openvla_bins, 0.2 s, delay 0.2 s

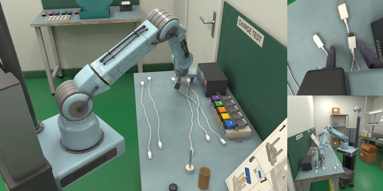R 197 -85 1427, 9 46 88, 99 1 -11, 52. Base. Camera 1525, -3 -84 -54

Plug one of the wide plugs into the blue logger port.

128 127 128 128 128 128 74 128 128 128
